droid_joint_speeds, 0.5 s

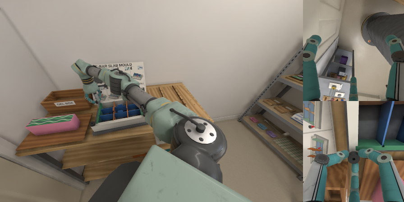R joints 87 24 -77 32 -140 114 45, 671 -335 90, 1 -1 -100, -25 97 -1, 26, tips 0 -20 147, 20 9 146, -16 14 146. L joints 130 65 -93 127 -105 134 -73, 314 303 299, 0 0 -100, 0 -100 0, 142, tips 0 82 147, 71 -41 147, -71 -41 147. Torso joints 355. Base. Head -59 40. Camera 70 -72 549, 39 -65 -65, -85 -52 0

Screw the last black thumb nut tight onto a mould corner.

[0.30, 0.04, -0.16, 0.10, 0.01, 0.35, -0.12, 0.58, 0.000, -0.032, 0.000, 0.024, 0.020, 0.002, -0.028, 0.011, 0.000, 0.00, 0.00, 0.00, 0.00, 0.00, 0.00, 0.00, 0.00, 0.000, 0.000, 0.000, 0.000, 0.000, 0.000, 0.000, 0.000, 0.000, 0.000, 0.000, 0.000, 0.000, 0.00, 0.00]
